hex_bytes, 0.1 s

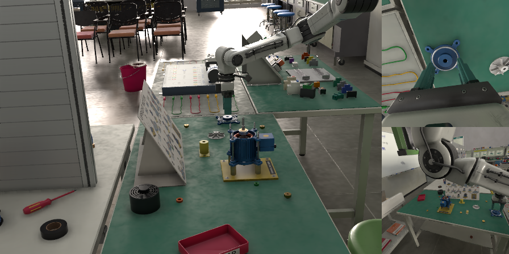R 122 580 1708, 0 100 0, 1 0 -100, 56. Base. Camera 1369, -2 36 93, 100 5 0

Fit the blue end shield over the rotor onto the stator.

7FE7FB86280080080067F800800800
